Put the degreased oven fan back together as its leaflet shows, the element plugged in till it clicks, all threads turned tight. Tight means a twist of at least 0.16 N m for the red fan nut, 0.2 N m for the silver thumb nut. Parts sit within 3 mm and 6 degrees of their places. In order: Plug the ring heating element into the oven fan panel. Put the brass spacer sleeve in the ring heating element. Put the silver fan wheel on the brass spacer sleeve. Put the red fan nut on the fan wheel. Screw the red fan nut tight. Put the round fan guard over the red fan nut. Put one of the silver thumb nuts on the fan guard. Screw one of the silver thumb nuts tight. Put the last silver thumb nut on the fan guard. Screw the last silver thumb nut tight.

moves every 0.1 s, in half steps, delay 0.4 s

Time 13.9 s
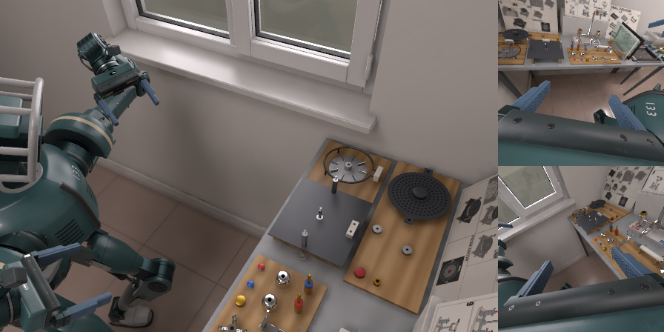C547 R419664343566547559563509423110e346694277 L416674461553553434422500437110e391705542

hold
R500496500 L500496500
R500484500e500484500 L500484500e500484500
R500470500e497468500 L500470500e503470500
R500458500e500458500 L500458500e500458500
R500448500e514456499 L500448500e489446504
R500448500e514456499 L500448500e489446504
R500456500e503458500 L500456500e499454502
R500460500e497460500 L500460500e503460500
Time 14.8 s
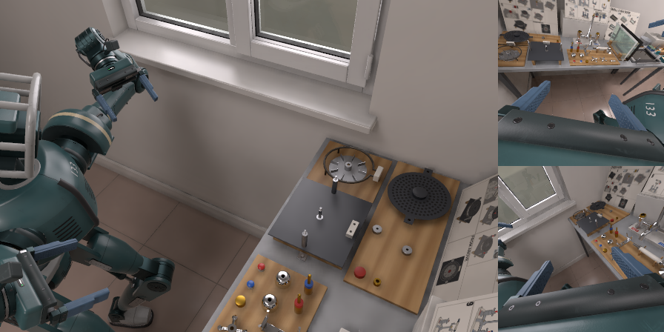C547 R419659343566546559563509423110e347691277 L416669461553553434422500437110e391702542

R500460500e500460500 L500460500e501460498
R500462500e500460500 L500460500e500462500
R500460500e500460500 L500460500e500462500
R500458500e500458500 L500460500e501460498
R500458500e497458500 L500460500e503460500
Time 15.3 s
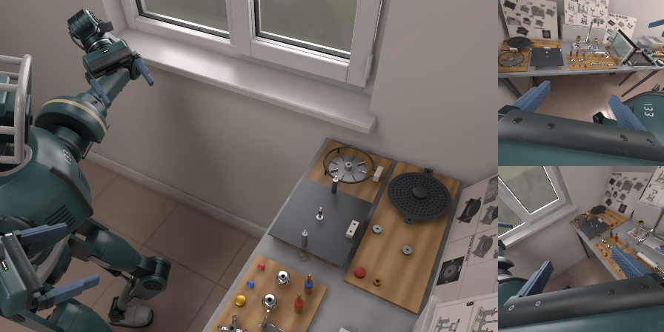C547 R419647343566546559563509423110e348680277 L416656461553553434422500437110e390689542

R500466500e489458501 L500464500e507466498
R500478500e480466501 L500476500e512480495
R500490500e486482501
hold
R500500500
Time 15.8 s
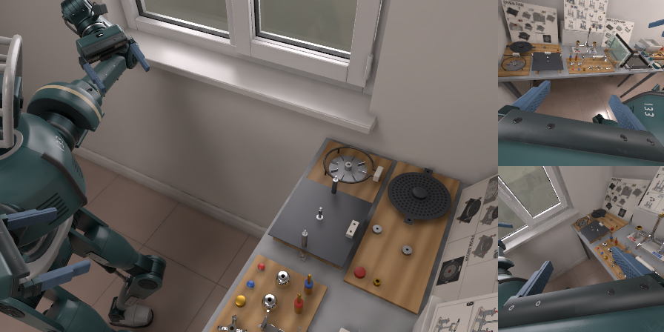C547 R419636343566547559563509423110e349669277 L416646461553553434422499437110e390678542

hold
hold
B500500499
B503501491
B507502479
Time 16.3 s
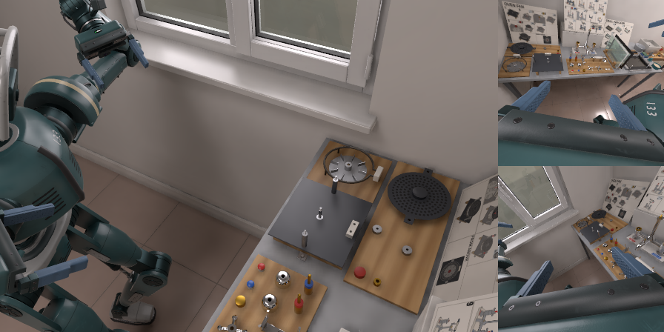C547 R419634343566547559563509423110e346664277 L416644461553553434422500437110e392676542

B511502466
B515503454
B519504443
B522504435
B524504429
B525504425
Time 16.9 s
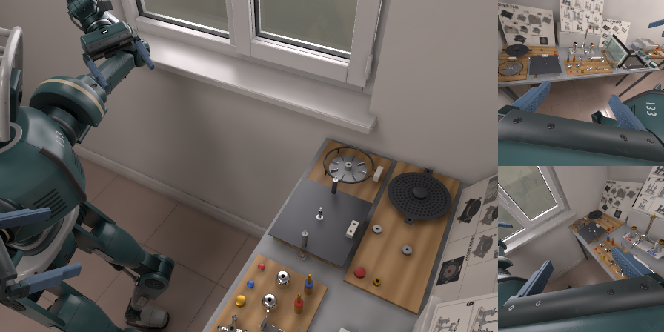C547 R418634339569547555558509419110e341664278 L421644457549552431419500442110e401675539

B525505422
B525505423
B524504426
B522504432
B519504440
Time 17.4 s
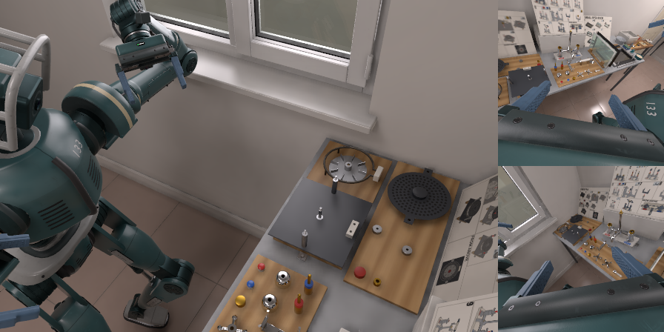C547 R410634324580546537537509408110e320664283 L442644438531553421407500463110e442675523

B516503449
B513502460
B509502473
B505502486
hold
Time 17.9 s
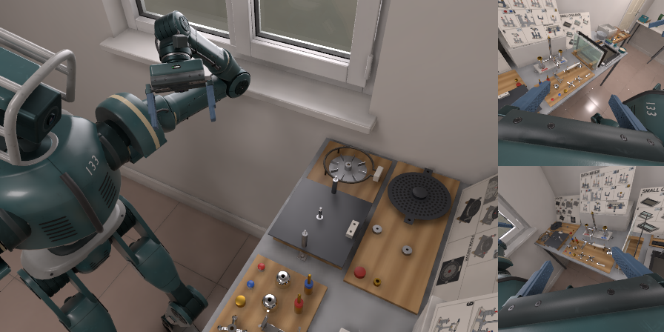C547 R397634311587546515512509401110e300664295 L458644413509553416401499489110e480675494

hold
hold
hold
hold
hold
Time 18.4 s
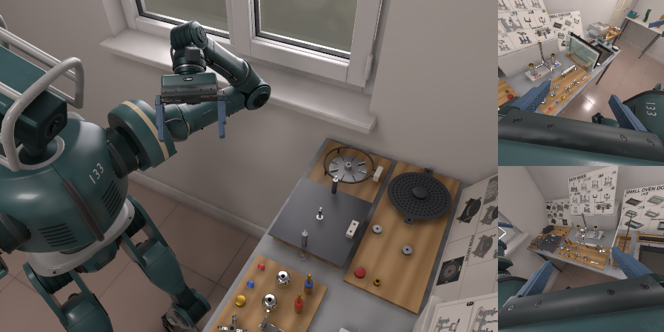C547 R393634308588547507503509400110e294664300 L462644403502553415400499497110e491675483

L498500499
L493498496499504502500
L485496493499508504500
L481494489498510506500
L473494485496514510500
L466490484495518512500
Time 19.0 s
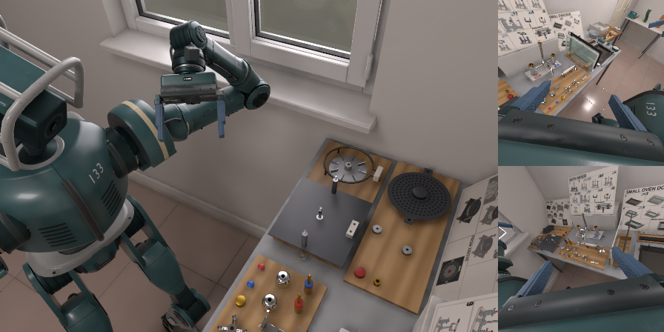C547 R393634308588547507503509400110e294664300 L461644403502552415400499497110e491675483

L460486482494520516500e503492497
L456482481491520519500
L452478479492522522500
L449474480489524525500
L450466481487524531500e501494498
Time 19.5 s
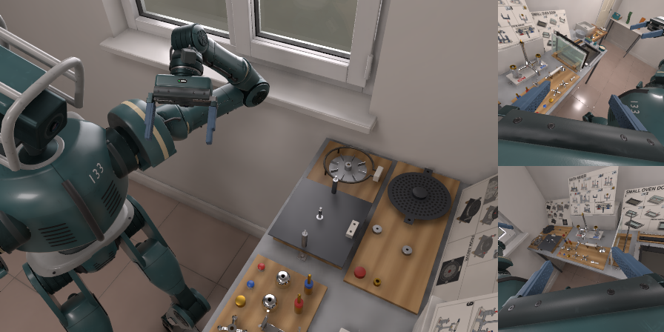C547 R393634308588547507503509400110e294664300 L454642400487549414401491510110e490674484

L452458482487524536500e504494498
L458448482486520541500e500486503
L466440481485518545500
L479434479482514551500
L496426478481508555500e496494505
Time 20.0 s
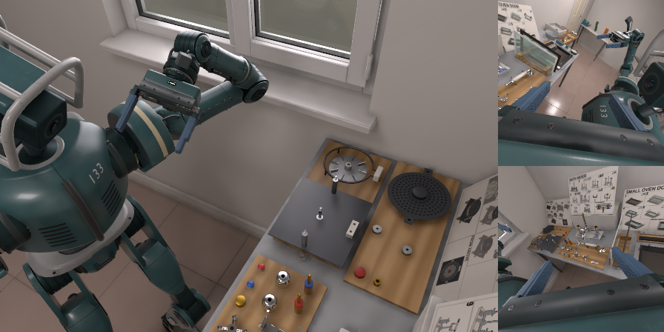C547 R393634308588547507503509400110e294664300 L441634395459535416410470532110e490671484

L514422475482504558500e492492509
Re501502498 L536422470482498564500e492488509
L560426467484490568500e491492508
L587432467485482569500e490494512
L614446466485474572500
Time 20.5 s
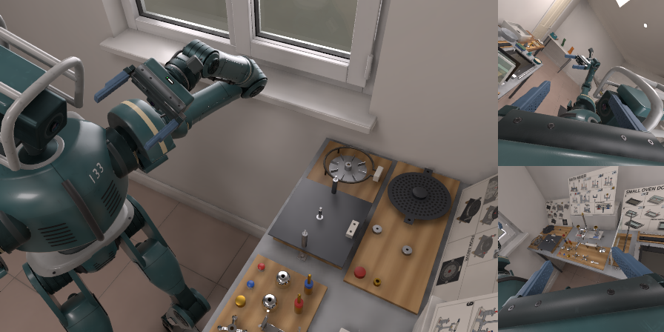C547 R393634308588547507503509400110e294664300 L436617389441499419436440548110e489668486

L638466469488466575500
L658492473493460576500
L674520482498454575500e483490520
Re497496503 L683548497501448575500e484498515
L684582511507444575500e486500517
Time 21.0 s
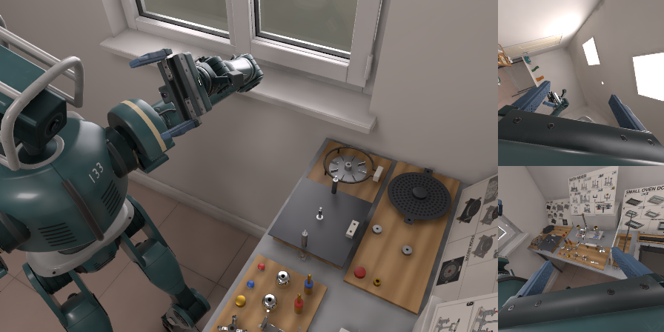C547 R393634308588547507503509400110e294664300 L458600380468457416474418552110e486665488

L693618527514436578500e486502517
L676644538525434566500e491506511
L644650545540434545500e503506500
L617648542558438524500e513508488
L589632535571450506500
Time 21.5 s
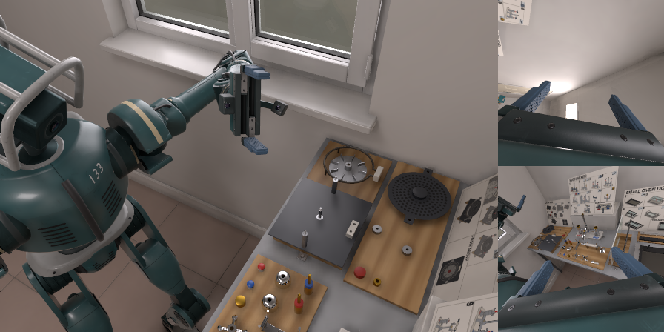C547 R392634308588546507503509400110e294664300 L504612378539460417511412547110e483664492

L567612529578464496500
L550596525577474493500
L539588523576480494500
L530584523575486499500
L525578527574490500500
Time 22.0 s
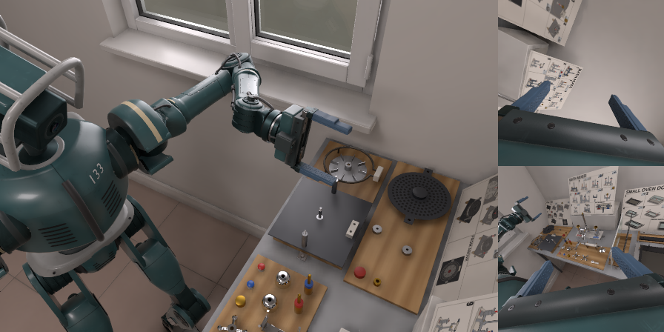C547 R393634308588546507503509400110e294664300 L536649389583508444517402511110e483666492

L516574527571492503500
L512570526567494505500
L506566526564498508500
L503560527560500510500
L499556526555502510500
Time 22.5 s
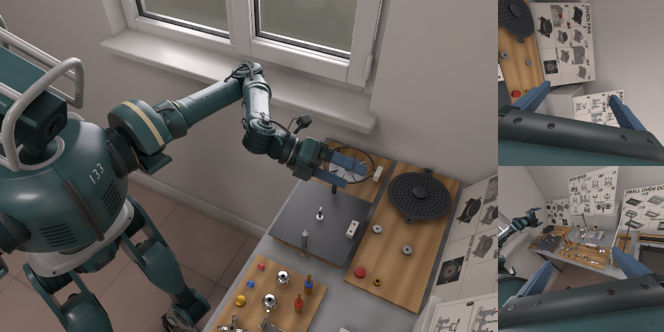C547 R393634308588546507503509400110e294664300 L545672396589535472516416448110e489669485

L498550524551502512500e509518487
L495544524545502512500e509520481
L493538520541502511500
L493532518533504510500
L494526516529504509500
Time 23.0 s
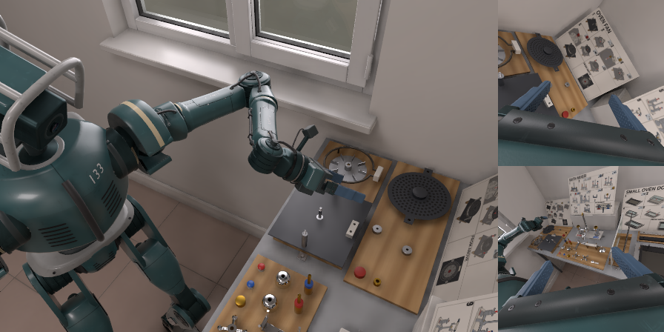C547 R393634308588546507503509400110e294664300 L546688403586551496521458412110e493672479

L494522513525502508500
L495516509518502507500
L498510506512502505500
L499506504507500504500
hold
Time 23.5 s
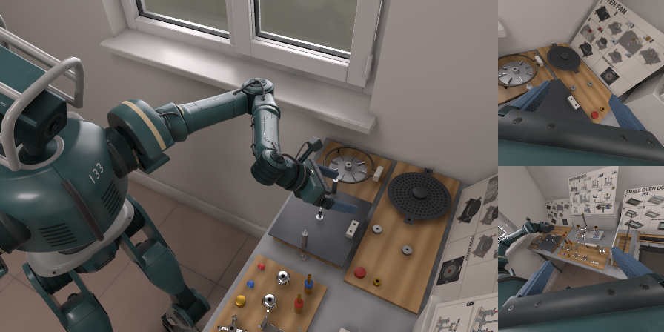C547 R393634308588547507503509400110e294664300 L544697408581557512520491402110e495676476

hold
hold
L508506512500494500460
L519514524500488500460
L533524542499478502460
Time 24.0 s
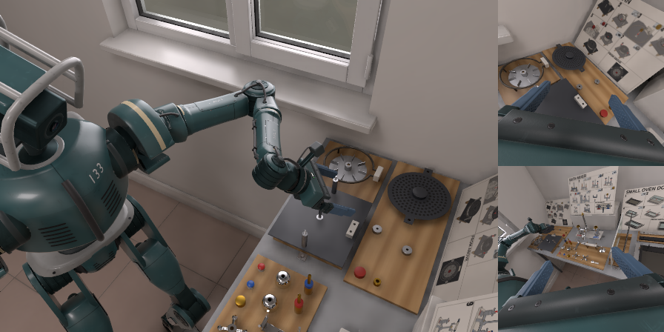C547 R393634308588547507503509400110e294664300 L544699409579559516519500402110e496676475

L544530554497472503460
L550534562497468503460
L550536564497466503464
L550536564497464503500
L550536564497466503500
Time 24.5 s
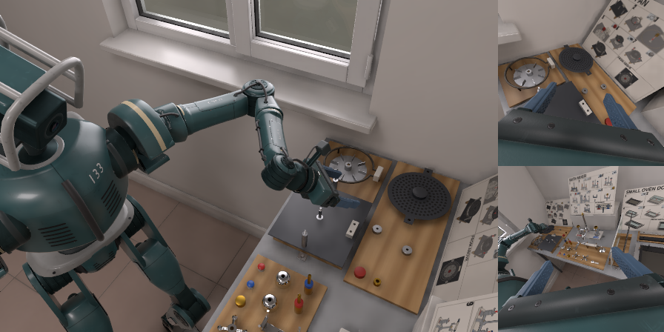C547 R393634308588546507503509400110e294664300 L549703415576560525531500405084e495677475

L549536563497466503500
L549536563497466503500
L550536562497466503500
L547536562497466503500
L546534560497466503500
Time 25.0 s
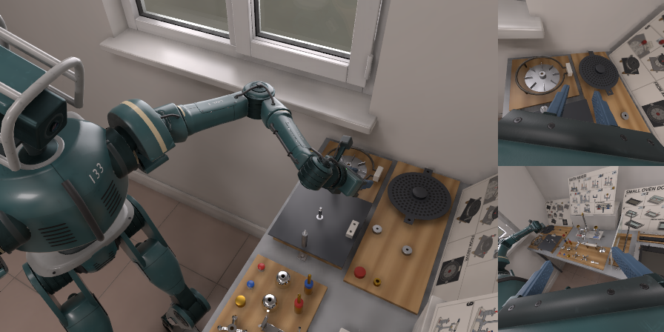C547 R393634308588546507503509400110e294664300 L563712432563563545559499419044e495678475

L544530554497470503500
L534524540499478502500
L520516525499486502500
L511506512500492500500
hold
